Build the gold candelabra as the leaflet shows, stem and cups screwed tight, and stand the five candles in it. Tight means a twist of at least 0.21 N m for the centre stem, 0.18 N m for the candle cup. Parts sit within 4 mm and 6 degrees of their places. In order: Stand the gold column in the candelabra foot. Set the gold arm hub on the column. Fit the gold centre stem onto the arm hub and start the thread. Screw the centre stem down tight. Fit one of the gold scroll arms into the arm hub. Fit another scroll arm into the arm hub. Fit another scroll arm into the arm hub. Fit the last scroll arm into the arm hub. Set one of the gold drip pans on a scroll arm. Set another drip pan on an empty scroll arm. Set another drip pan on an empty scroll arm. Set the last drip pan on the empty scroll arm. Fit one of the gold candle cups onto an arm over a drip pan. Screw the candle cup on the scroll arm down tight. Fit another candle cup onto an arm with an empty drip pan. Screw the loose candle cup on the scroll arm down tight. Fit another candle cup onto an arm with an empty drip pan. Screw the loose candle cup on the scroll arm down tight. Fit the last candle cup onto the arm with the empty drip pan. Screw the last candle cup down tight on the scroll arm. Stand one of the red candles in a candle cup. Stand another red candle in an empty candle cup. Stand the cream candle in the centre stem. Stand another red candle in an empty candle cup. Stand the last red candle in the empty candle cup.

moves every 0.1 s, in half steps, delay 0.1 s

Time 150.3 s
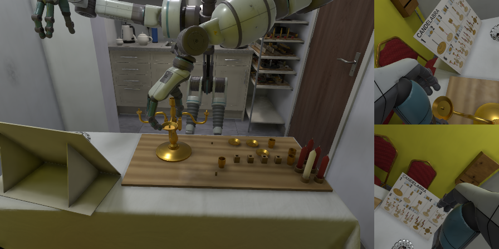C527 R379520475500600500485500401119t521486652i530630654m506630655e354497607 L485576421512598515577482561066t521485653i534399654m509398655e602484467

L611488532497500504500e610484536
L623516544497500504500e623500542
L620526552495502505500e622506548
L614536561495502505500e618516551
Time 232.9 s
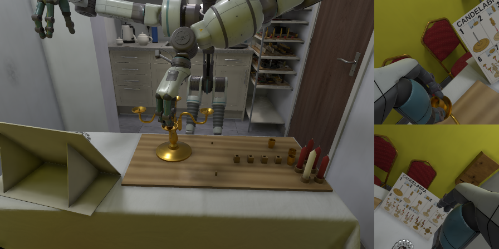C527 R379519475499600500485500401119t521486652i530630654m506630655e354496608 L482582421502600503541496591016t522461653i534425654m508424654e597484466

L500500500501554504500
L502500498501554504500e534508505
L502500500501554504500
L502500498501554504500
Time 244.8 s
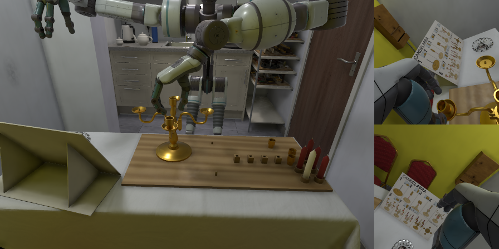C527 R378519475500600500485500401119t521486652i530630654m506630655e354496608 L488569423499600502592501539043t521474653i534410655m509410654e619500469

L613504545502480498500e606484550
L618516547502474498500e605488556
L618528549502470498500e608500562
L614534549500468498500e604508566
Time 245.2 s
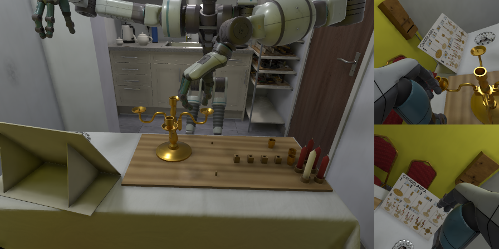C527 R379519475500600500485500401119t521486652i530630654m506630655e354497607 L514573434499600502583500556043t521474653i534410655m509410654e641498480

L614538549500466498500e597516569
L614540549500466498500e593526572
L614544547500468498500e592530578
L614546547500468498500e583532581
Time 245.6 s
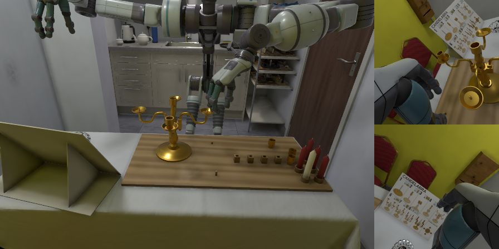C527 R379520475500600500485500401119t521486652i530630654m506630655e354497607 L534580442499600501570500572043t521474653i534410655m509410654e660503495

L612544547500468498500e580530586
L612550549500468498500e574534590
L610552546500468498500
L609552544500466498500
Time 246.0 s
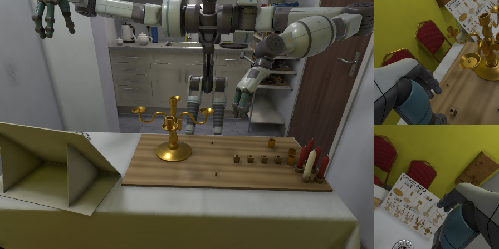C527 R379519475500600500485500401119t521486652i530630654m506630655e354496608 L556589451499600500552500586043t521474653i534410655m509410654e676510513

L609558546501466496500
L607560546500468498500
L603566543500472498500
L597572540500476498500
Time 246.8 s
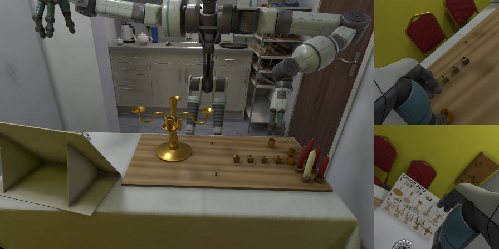C527 R379519475499600500485500401119t521486652i530630654m506630655e354496608 L591616466500600500522500598043t521474653i534410655m509410654e691519544

L504522501
L500508500
hold
hold
Re500510498 L502512500t500496500i500503500m500503500e501516504
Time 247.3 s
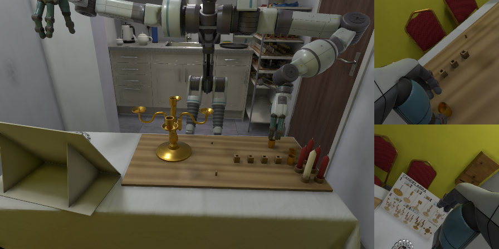C527 R379519475499600500485500401119t521486652i530630654m506630655e354496608 L591618466501600500522500597043t521474653i534410655m509410654e691519543

L502526498500500502500t500495500i500505500m500504500e500516498
L502542500t500495500i500505500e499514492
L501536496t500496500i500505500m500504500
L502536500t500497500i500505500m500504500
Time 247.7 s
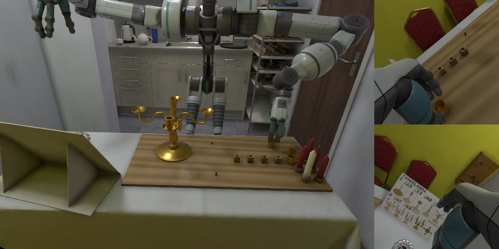C527 R379519475499600500485500401119t521486652i530630654m506630655e354497607 L592626465500600500522500598032t521468653i534417655m509415654e690522542

L502524500t500497500i500505500m500504500
L500510500t500497500i500505500m500504500
L500504500t500497500i500505500m500504500
Lt500497500i500505500m501504500
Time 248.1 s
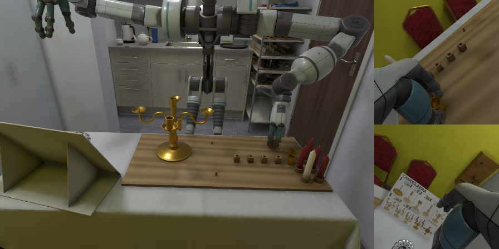C527 R379519475499600500485500401119t521486652i530630654m506630655e354497607 L592628465500600500522500597023t522465653i534423655m509420654e690523540

Lt500497500i500499500m501504500
Lt500501500i500501500m500499500
Lt501491498i499506499m499503499
Lt501483495i498510497m499507497
Lt501484496
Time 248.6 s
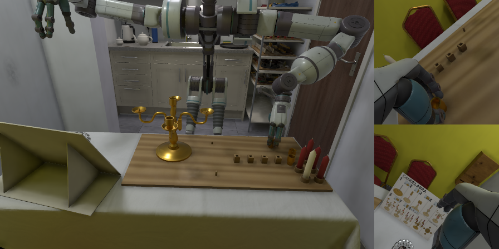C527 R379519475499600500485500401119t521486652i530630654m506630655e354497607 L592628465500600500522500598020t522463653i534424655m509422654e690523540

Lt502485496i499509497m500507497
Lt502483495i499509497m500507497
Lt502481495i498511497m500509497
L498490500t503481494
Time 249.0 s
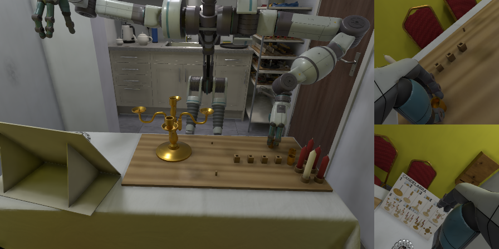C527 R379519475499600500485500401119t521486652i530630654m506630655e354497607 L592628465500600500522500598017t521462652i534425654m509423653e690523540

L498472500
L489446494500498500500
L473420488500496500500
L454402481500494500500t503478493i498513495m499510496
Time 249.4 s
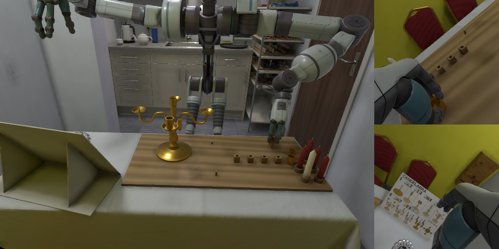C527 R379519475499600500485500401119t521486652i530630654m506630655e354497607 L590621465500600500521500598017t521461653i534424655m509423654e690522541

L435396476500490500500t503476492i498514495m499511495
L419398470500486498500t503475492i498515495m499512495e466486412
L410402469500480498500t503475491e450476386
L403408470500478498500
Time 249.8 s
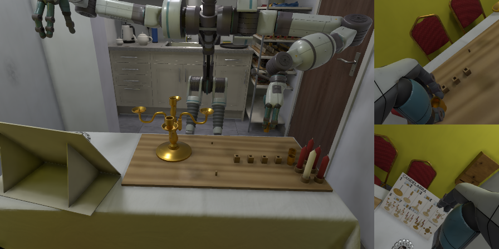C527 R379519475499600500485500401119t521486652i530630654m506630655e354497607 L577601460500600500514500599016t521461653i535425655m508424653e684519527

L397414471500476498500
L391420474500476498500
L387424473498476498500e387466360
L382428477498476498500e374458367
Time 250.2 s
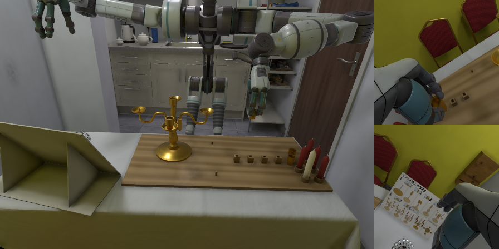C527 R379519475499600500485500401119t521486652i530630654m506630655e354497607 L557584455500600500497500600016t521460652i535425655m508424653e667513500

L380432479500474498500e363456375
L375440482500474498500e353462384
L373446484500476498500e347468397
L370450487498476498500e343470411
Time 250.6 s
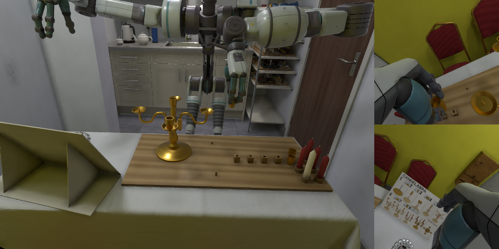C527 R379520475499600500485500401119t521486652i530630654m506630654e354497607 L534572451501600500480500598016t521460652i535425655m508424653e639506477

L370452489498476498500e336432430
L369464495498476498500e328398449
Re500502500 L367466497498476498500e325378469
L366474501498476498500t503476492i496516494e322388486
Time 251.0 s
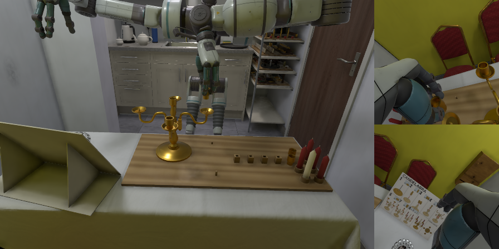C527 R379519475499600500485500401119t521486652i530630654m506630655e354496607 L504562449502600500461501592016t521460652i535425655m508424653e605489466

L366480503498476498500e327414497
L366490505498476500500e329428510
L367502511500476500500e333464512
L369508513498478500500e345496512
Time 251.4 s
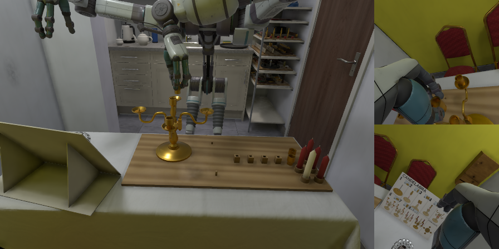C527 R379519475499600500485500401119t521486652i530630654m506630655e354496607 L481560450503600500448502585016t521461652i534425655m508424653e570474467

L370524520498482500500
L382538519498488502500e381578499
Re498508500 L402554522498492502500e409620489
L433558517e439620489
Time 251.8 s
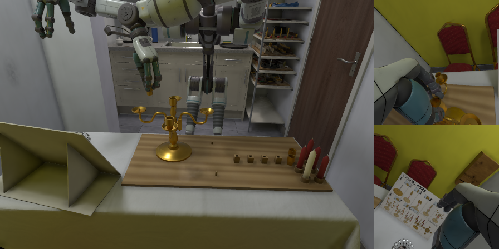C527 R379520475499600500485500401119t521486652i530630654m506630655e354497607 L456565453504600500438502579016t521461653i534425655m508424653e545488467

L462548509e468574495
L487534504
hold
L502502500500500500500
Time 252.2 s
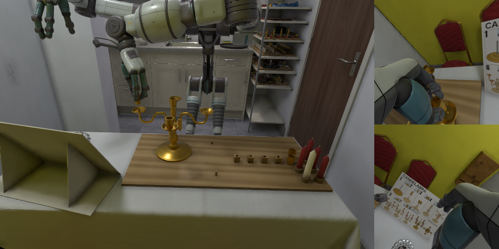C527 R379519474499600500485500401119t521486652i530630654m506630655e354497607 L448574455504600499437503578016t521461653i534425655m508424653e540498467

Lm501510496
hold
L500500500
L500502502e502508498
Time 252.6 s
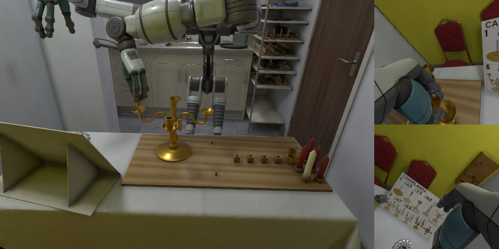C527 R379519475499600500485500401119t521486652i530630654m506630655e354497607 L449574455504600499437503578016t521461653i534425655m509424654e540499467

L500506502498500502500e503522496
L502510500e505530495
L502512500498502500500e501530496
L500512500498502500500e498522498
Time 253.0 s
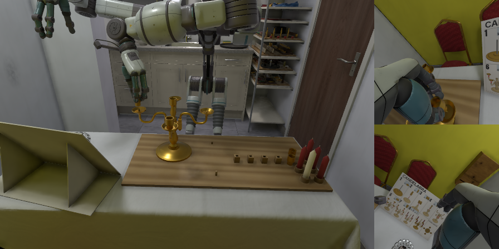C527 R379519475499600500485500401119t521486652i530630654m506630655e354497607 L449575455503600498437503578016t521461653i534425655m509424654e541503466

L500510500
L500508500498500500500
L502510500
L502512500
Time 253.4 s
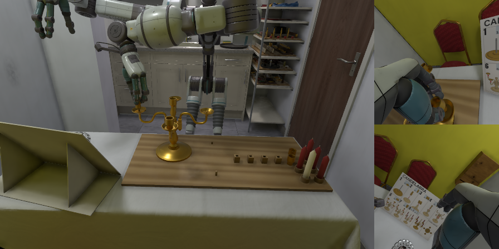C527 R379519475499600500485500401119t521486652i530630654m506630655e354497607 L449578455504600497438504578016t521461653i534425655m509424654e541505466

L502512500
L500512500
L500510500
L500506500
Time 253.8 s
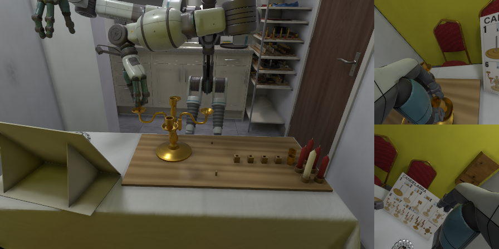C527 R379519475499600500485500401119t521486652i530630654m506630655e354497607 L449580455504600497438504578016t521461653i534425655m509424654e541507466

L500504500
hold
hold
L500500500504514501500
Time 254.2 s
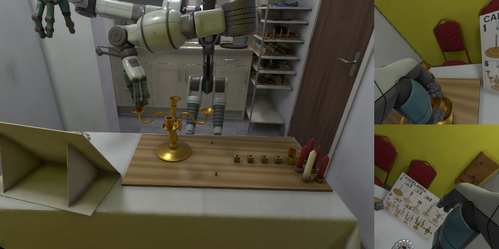C527 R379519475499600500485500401119t521486652i530630654m506630655e354497607 L449581455504600497438505578016t521461653i534425655m509424654e540507466

L500500500506532501500e532502490
L500500498508566501500
L502500500506596501500
L502498500506616501500
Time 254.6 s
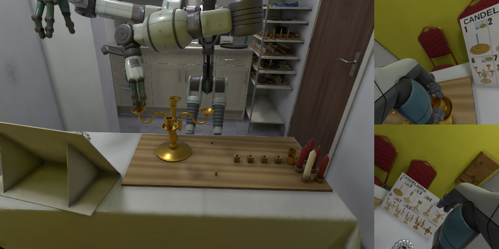C527 R379519475500600500485500401119t521486652i530630654m506630655e354497607 L449581455504600500474501597016t522461653i534425655m509424654e551505463

L502500502506620501500
L502500500506618503500
L502500500506614503500e621510491
L502500500506604503500
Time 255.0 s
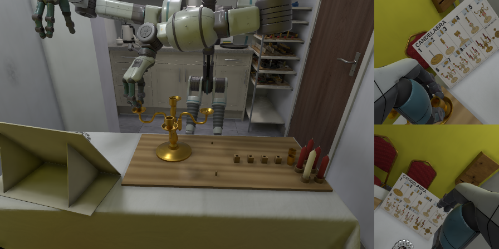C527 R379519475499600500485500401119t521486652i530630654m506630655e354498607 L449581455505600499552498585016t522461653i534425655m509424654e573505460

L502500500506594503500e575504501
L502500498508584503500
L503500496506576503500
L501502496506572503500
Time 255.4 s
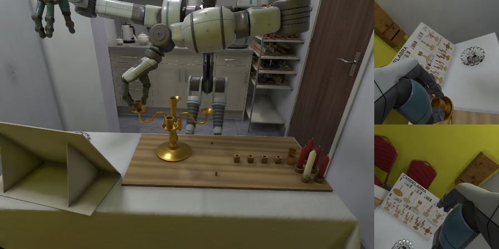C527 R379519475499600500485500401119t521486652i530630654m506630655e354497607 L450581455504600499592496540016t522461653i534425655m509424654e585506460

L500502498506568501500
L500502498506568501500
L500502498504568501500e488536498
L500502498504570501500e476538497
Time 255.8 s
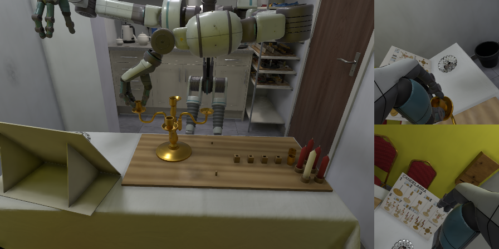C527 R379519475499600500485500401119t521486652i530630654m506630655e354497607 L449581455503600499600497493016t522461653i534425655m509424654e585513460

L500502498504572499500
L500504500507580497500
L500502498505586497500e425548501
L498504500505598497500
